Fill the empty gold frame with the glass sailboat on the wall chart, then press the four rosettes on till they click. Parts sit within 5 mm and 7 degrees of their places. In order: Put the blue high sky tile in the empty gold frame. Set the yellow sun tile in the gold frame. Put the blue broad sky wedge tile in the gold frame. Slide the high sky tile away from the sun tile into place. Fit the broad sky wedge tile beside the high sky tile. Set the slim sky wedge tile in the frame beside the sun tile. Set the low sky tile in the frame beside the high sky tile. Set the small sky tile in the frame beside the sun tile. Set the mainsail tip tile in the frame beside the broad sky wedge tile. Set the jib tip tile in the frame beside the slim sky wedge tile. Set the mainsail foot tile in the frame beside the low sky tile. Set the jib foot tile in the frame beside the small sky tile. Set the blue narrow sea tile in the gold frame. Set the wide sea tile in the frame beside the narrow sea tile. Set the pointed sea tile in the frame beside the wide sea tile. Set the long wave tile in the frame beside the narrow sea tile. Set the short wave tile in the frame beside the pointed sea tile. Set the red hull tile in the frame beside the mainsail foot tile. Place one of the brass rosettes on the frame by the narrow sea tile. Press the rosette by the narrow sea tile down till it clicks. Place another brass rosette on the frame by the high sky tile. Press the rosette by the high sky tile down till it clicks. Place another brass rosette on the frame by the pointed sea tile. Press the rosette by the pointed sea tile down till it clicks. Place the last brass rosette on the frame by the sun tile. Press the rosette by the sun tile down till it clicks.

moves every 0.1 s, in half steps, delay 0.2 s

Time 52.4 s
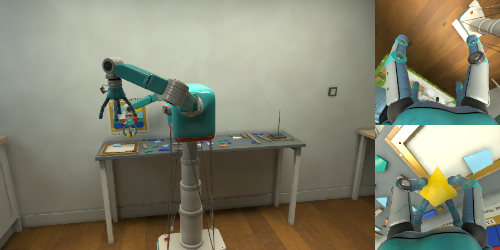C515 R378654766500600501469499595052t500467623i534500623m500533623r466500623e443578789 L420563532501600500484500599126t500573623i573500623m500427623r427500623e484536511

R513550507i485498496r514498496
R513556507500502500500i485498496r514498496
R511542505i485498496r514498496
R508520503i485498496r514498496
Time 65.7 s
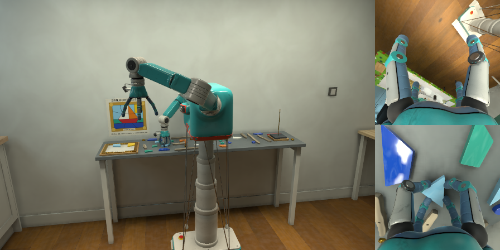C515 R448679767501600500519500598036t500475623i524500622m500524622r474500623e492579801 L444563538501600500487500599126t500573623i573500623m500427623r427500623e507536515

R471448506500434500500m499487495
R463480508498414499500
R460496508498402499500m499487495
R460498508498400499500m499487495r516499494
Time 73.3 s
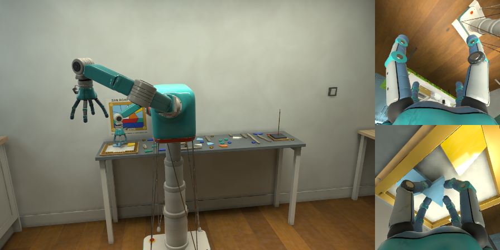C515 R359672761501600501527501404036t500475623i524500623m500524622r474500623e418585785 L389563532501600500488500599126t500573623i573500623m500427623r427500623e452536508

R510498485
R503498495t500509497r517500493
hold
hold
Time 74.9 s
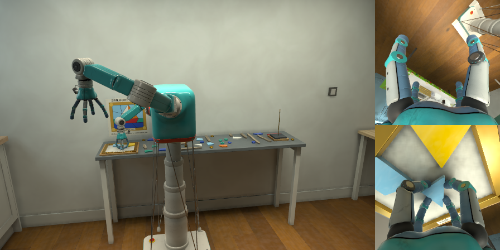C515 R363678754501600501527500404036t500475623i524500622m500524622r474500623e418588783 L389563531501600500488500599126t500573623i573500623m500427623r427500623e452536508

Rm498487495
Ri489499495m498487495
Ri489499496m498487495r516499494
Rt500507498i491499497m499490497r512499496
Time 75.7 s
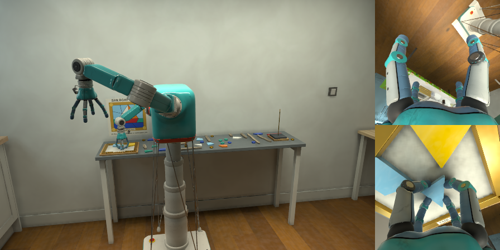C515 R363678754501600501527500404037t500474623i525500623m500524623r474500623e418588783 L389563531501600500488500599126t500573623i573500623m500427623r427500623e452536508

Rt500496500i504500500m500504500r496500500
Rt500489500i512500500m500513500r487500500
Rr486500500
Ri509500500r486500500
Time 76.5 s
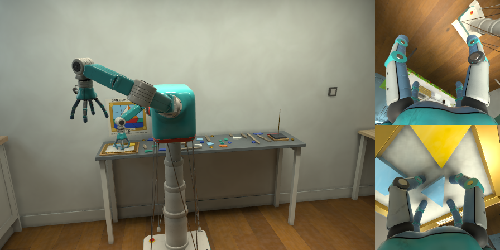C515 R363678755501600501527500404064t500461623i538500623m500538623r458500623e418588783 L389563531501600500488500599126t500573623i573500623m500427623r427500623e452536508

R500476500r503500500
R499466504r506500500
R491472513502504504500
R480486525505508506500r504500500
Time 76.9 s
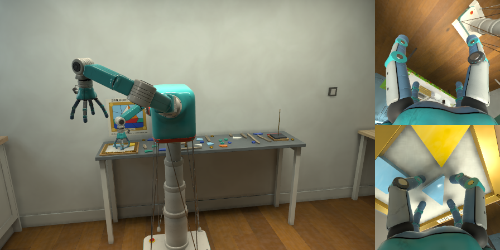C515 R363675755501600501527501404064t500461623i539500623m500539623r455500623e419586785 L389563531501600500488500599126t500573623i573500623m500427623r427500623e452536508

R464494543507514510500
R452496557510518514500
R447498563513520517500
R450498560511518515500
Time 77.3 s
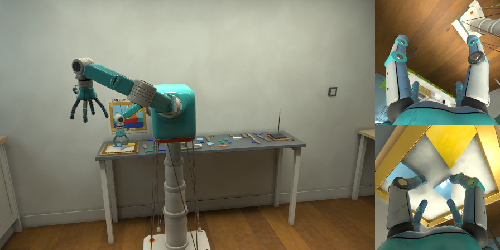C515 R358672760497600504521505402064t500461623i539500623m500539623r460500623e418585785 L389563531501600500488500599126t500573623i573500623m500427623r427500623e452536508

R463498545509514511500
R476498530506510509500
R488498513
hold
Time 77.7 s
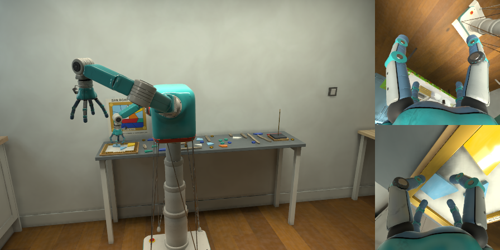C515 R348672772488598513507514401064t500461623i539500623m500539623r460500623e417586783 L389563532501600500488500599126t500573623i573500623m500427623r427500623e452536508

hold
hold
hold
R504498498
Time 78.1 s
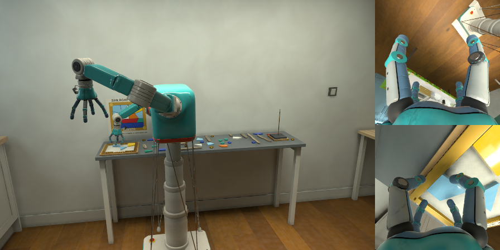C515 R346672774486598514505515401064t500461623i539500623m500539623r460500623e416587783 L389563531501600500488500599126t500573623i573500623m500427623r427500623e452536508

R503498495
R503502492
R503506492
R502512497e493502495
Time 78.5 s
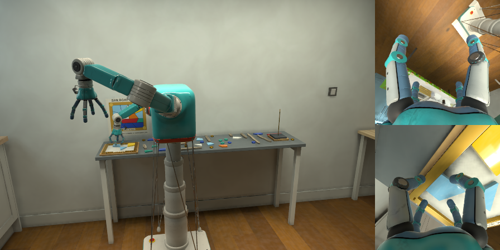C515 R347673774486598514505515401064t500461623i539500623m500539623r460500623e416587783 L389563531501600500488500599126t500573623i573500623m500427623r427500623e452536508

R501514498
R500510500
R499504502
R495500504
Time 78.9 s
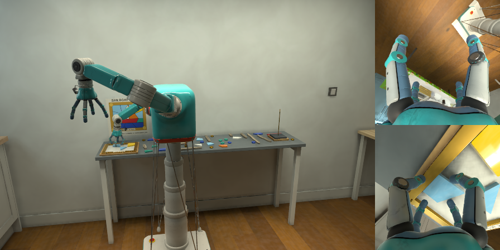C515 R347676772486598514505515401064t500461623i539500623m500539623r460500623e415588782 L389563532501600500488500599126t500573623i573500623m500427623r427500623e452536508

R489498502
R483498500
R480496498
R477496498
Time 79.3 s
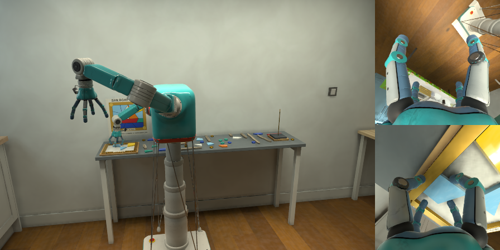C515 R345676773486598514505515401065t500461623i539500623m500539623r460500623e414589780 L389563532501600500488500599126t500573623i573500623m500427623r427500623e452536508

R475498497
R476498495
R478496496
R484498498
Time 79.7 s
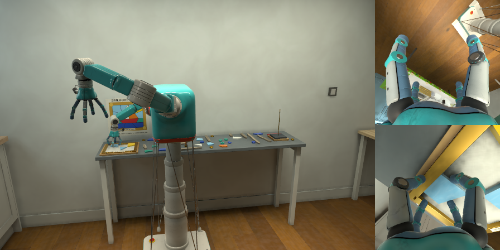C515 R340676772486598514505515401065t500461623i539500623m500540623r460500623e411590778 L389563531501600500488500599126t500573623i573500623m500427623r427500623e452536508

R490498500
hold
hold
hold
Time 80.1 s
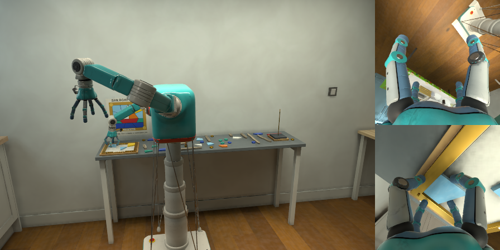C515 R337676772486598514505515401065t500461623i539500623m500539623r460500623e408591775 L389563531501600500488500599126t500573623i573500623m500427623r427500623e452536508

hold
hold
R497498500
hold
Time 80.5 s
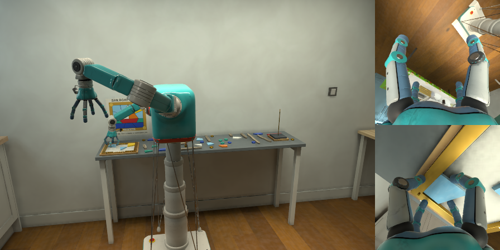C515 R336676772486598514505515401065t500461623i539500623m500539623r460500623e408592775 L389563531501600500488500599126t500573623i573500623m500427623r427500623e452536508

R496496499
R496496499i499500500
R497498500
hold
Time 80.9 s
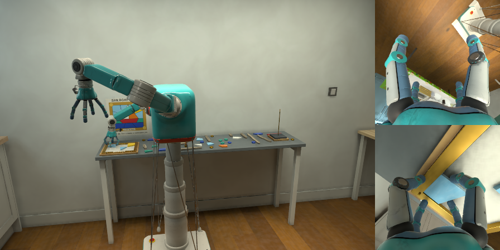C515 R335676772486598514505515401065t500461623i540500623m500540623r460500623e407592774 L389563532501600500488500599126t500573623i573500623m500427623r427500623e452536508

hold
hold
hold
R506492499
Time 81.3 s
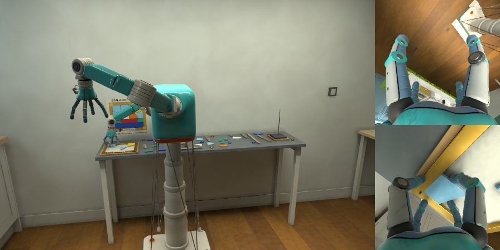C515 R335676772486598514505515401065t500461623i540500623m500540623r460500623e407592774 L389563532501600500488500599126t500573623i573500623m500427623r427500623e452536508

R508484499
R512476494501498498500
R521472488498496496500
R547478472494490491500
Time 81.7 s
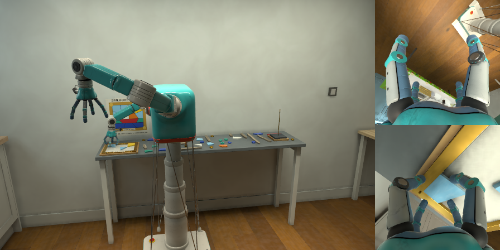C515 R336674772486598514505515401065t500461623i539500623m500539623r460500623e408590776 L389563532501600500488500599126t500573623i573500623m500427623r427500623e452536508

R575490453490484486500
R596496441487480483500
R599496441486478482500
R579496451488482486500
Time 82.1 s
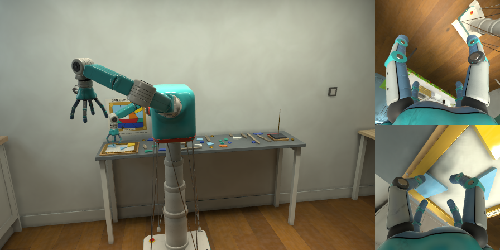C515 R348671764492599509515510402065t500461623i539500623m500539623r460500623e415586782 L389563532501600500488500599126t500573623i573500623m500427623r427500623e452536508

R550498467491488491500
R525498486
R508498496
hold
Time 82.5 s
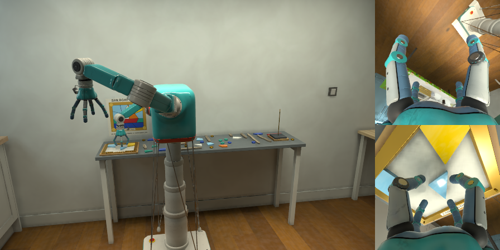C515 R363671755500600501527501404065t500461623i539500623m500539623r460500623e419584785 L389563532501600500488500599126t500573623i573500623m500427623r427500623e452536508

hold
hold
hold
hold
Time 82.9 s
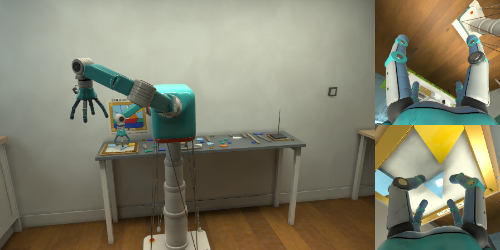C515 R363671755500600501527501404065t500461623i539500623m500539623r460500623e419584785 L389563532501600500488500599126t500573623i573500623m500427623r427500623e452536508

R500498500
hold
hold
hold
R501504498t500505500i495500500m500495500r504500500
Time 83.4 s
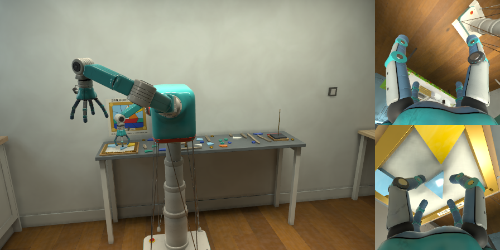C515 R363671755500600501527501404065t500461623i539500623m500539623r460500623e419584785 L389563532501600500488500599126t500573623i573500623m500427623r427500623e452536508

R503510500
R502514501t500505500i495500500m500495500r505500500
R502514501m500496500r504500500
R502516501t500503500i496500500m500496500
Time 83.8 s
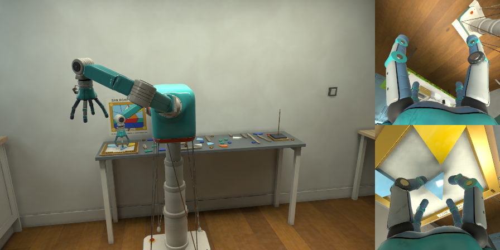C515 R363673755500600501527501404056t500466623i535500623m500535623r464500623e419585785 L389563532501600500488500599126t500573623i573500623m500427623r427500623e452536508

R502516501t500506499i491500498m500491498r508500499
R501514498t500501500i498500500m500498500r502500500
R501512498t500498500i502500500m500502500
Ri504500501m500504501r498500501
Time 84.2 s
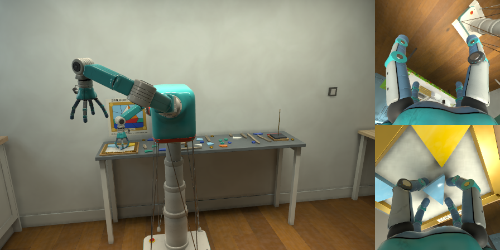C515 R363677755500600501527500404046t500470623i529500622m500529622r468500622e419587784 L389563532501600500488500599126t500573623i573500623m500427623r427500623e452536508

R502500501
hold
hold
Rt500504500i495500500m500496500r504500500
hold
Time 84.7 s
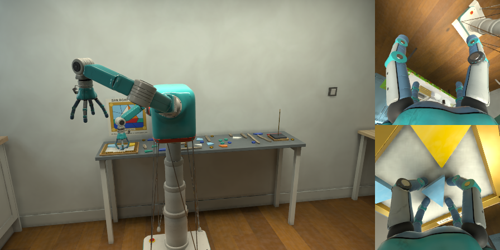C515 R363678754500600501527501404052t500467623i532500623m500532623r468500623e419588784 L389563531501600500488500599126t500573623i573500623m500427623r427500623e452536508

Rt500504500i495500500m500495500r505500500
Rt500504500i495500500m500496500r504500500
Rt500504500i495500500m500496500r504500500
Rt500504500i495500500m500496500r504500500
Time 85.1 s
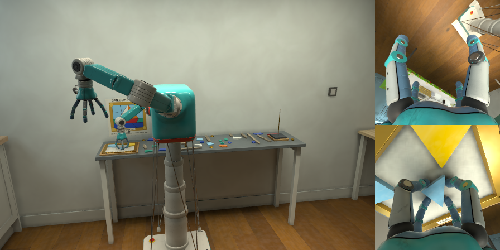C515 R363678754500600501527501404043t500472623i527500623m500528623r472500623e419588784 L389563531501600500488500599126t500573623i573500623m500427623r427500623e452536508

Rt500499500i499500500m500495500r499500500
Rt500502499i496500498m500497499r503500499
Rt500506498i490500496m500492497r509500497
Rt500511496i486500494m500487494r515500494
Rt500511496i486500494r516500494
R500496500i487500495
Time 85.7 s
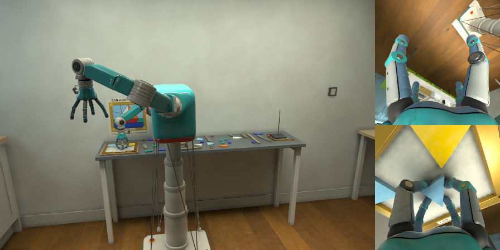C515 R363678754500600501527500404037t500474623i524500622m500524623r474500623e419588784 L389563531501600500488500599126t500573623i573500623m500427623r427500623e452536508

R500492500m500489496
R500488500i488499496
R499482502r515499495
R499474504
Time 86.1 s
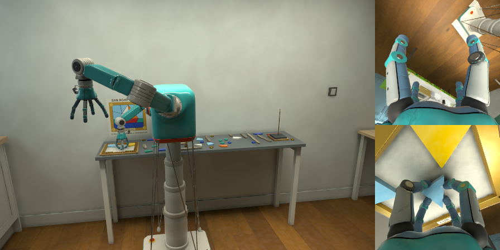C515 R363678754500600501527501404036t500474623i522500622m500523622r474500622e419588784 L389563532501600500488500599126t500573623i573500623m500427623r427500623e452536508

R493474513
R483478527
R472486546
R466492557i488499495m499489496r515499494
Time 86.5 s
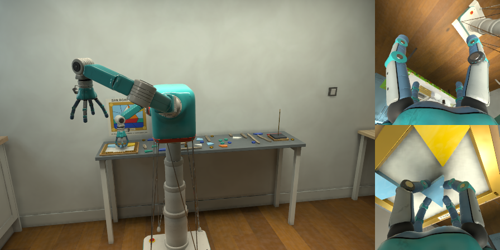C515 R362673756500600501527501404036t500474623i522500622m500523622r474500623e419585785 L389563531501600500488500599126t500573623i573500623m500427623r427500623e452536508

R470496552i488499495m499489496r515499494
R478498538501500498500i488499495m499489496r515499494
R488498521i489498495m498489496r515498494
Ri489498495m498489496r515498494
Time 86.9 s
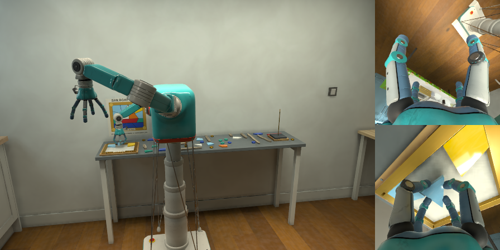C515 R356672766500600500527500404036t500474623i522500622m500523622r474500623e418585784 L389563532501600500488500599126t500573623i573500623m500427623r427500623e452536508

R500496503i489498496m498489496r515498494
Ri489498496m498489496r515498494
Ri489498496m498489496r515498494
Rt500511496i489498496m498489496r515498494
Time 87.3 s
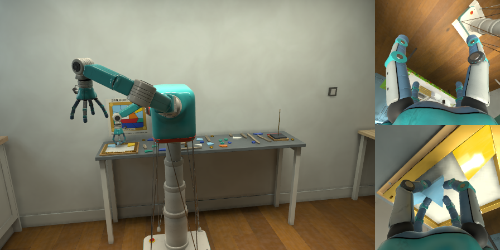C515 R354672769501600501527500404036t500474623i522500622m500523622r474500623e416586783 L389563532501600500488500599126t500573623i573500623m500427623r427500623e452536508

Ri489498496m498489496r515498494
Ri489498496m498489496r515498494
Ri489498496m498489496r516498494
R504504501i489498496m498489496r516498494
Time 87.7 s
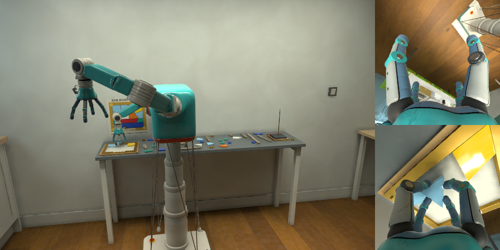C515 R354672769501600501527501404036t500474623i523500622m500523622r474500623e417586783 L389563532501600500488500599126t500573623i573500623m500427623r427500623e452536508

R508516499500502500500i489498496m498489496r516498494
R508524499i489497496m498490496r516498494
R506524499i489497496m498490496r516497494
R503520500i489497496m497490497r516497494
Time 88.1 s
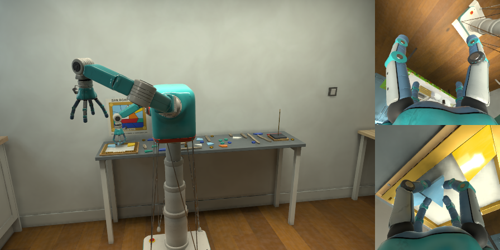C515 R355675769501600501526501403036t500474623i523500622m500523622r474500623e417587783 L389563532501600500488500599126t500573623i573500623m500427623r427500623e452536508

Ri489497496m497490497r516497494
Ri489497496m497490496r515497494
Ri489497496m497489496r515497495
Ri489497496m497489496r515497495
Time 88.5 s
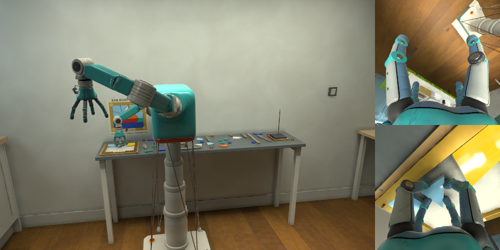C515 R355678769501600501526501403036t500474623i523500623m500524622r474500622e417589782 L389563531501600500488500599126t500573623i573500623m500427623r427500623e452536508

Ri489497496m497490496r515497494
Ri489497496m497490496r515497494
Ri489497496m497490496r515497494
Ri489497496m497490496r515497494
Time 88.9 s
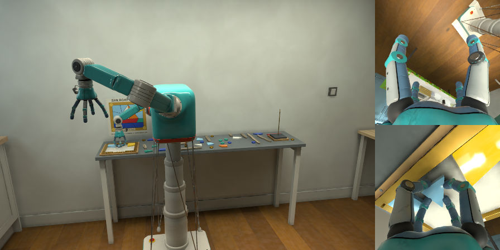C515 R355678769501600501526501403036t500474623i523500623m500524622r474500622e417589782 L389563531501600500488500599126t500573623i573500623m500427623r427500623e452536508

Rt500506498i495498498m499495498r508498497
Rt500501500i499500500m500499500r501500500
Rt500498500i501500500m500501500r499500500
Rt500497500i503500500m500503500r497500500
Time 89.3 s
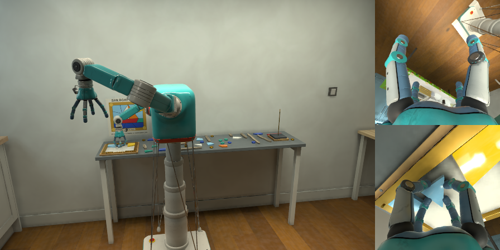C515 R355678769501600501526501403037t500474623i523500623m500524622r474500622e417589782 L389563531501600500488500599126t500573623i573500623m500427623r427500623e452536508

hold
hold
R501498498500500503500t500501500
R501498498503500507500t500501500
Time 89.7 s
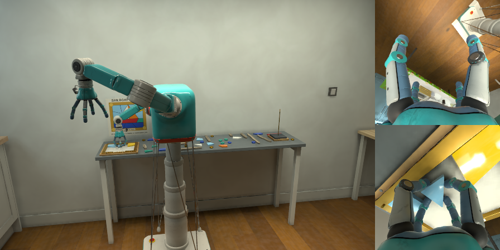C515 R355678769501600501526501403042t500471623i526500623m500526622r472500622e417589782 L389563531501600500488500599126t500573623i573500623m500427623r427500623e452536508

R503494500507498515500e511484513
R504492498513496524500m500501500
R504490498516496529500
R500490500515498528500i502500500m500502500
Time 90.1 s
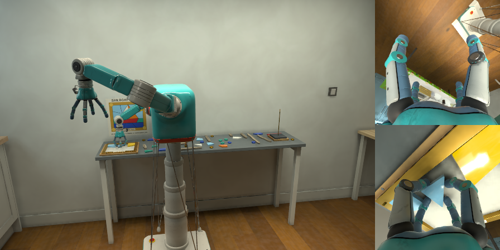C515 R355678769496600503526504404042t500471623i526500623m500527622r471500622e418588784 L389563531501600500488500599126t500573623i573500623m500427623r427500623e452536508

R492492504509498519500t500499500
R483496510504498508500i502500500
R480498515
R480498515i501500500
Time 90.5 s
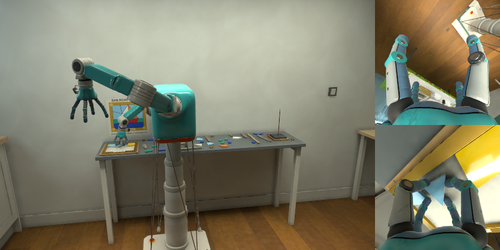C515 R354676769478597513526519405043t500472623i528500623m500528622r471500622e422585786 L389563532501600500488500599126t500573623i573500623m500427623r427500623e452536508

R483496513
R487496508
R492498504
hold
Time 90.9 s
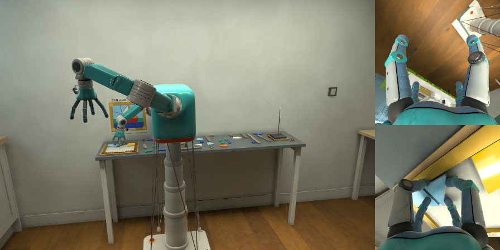C515 R350676772477596513526519406045t500471623i529500623m500529622r471500622e420586785 L389563532501600500488500599126t500573623i573500623m500427623r427500623e452536508

hold
hold
hold
Rr499500501
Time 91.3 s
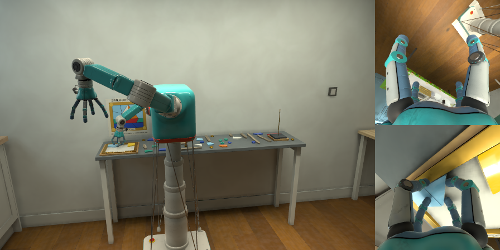C515 R349676773477596513526519406045t500471623i529500623m500529622r471500622e420586785 L389563532501600500488500599126t500573623i573500623m500427623r427500623e452536508

Rm500501501
hold
hold
R500498503i501500500
